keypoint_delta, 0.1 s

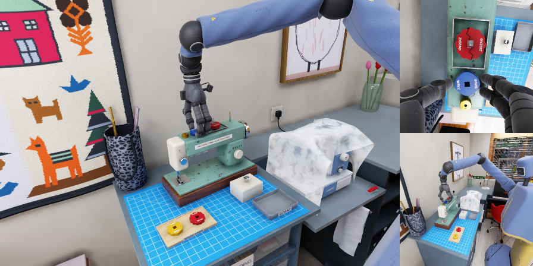R -39 357 868, 0 100 -1, 51 -1 -86, 55, tips 0 -39 176, 15 38 178, -15 39 178. Camera 1447, -3 40 92, 100 7 0

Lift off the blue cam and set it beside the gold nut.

R500500500498500504502500496t500499500i500501500m500501500
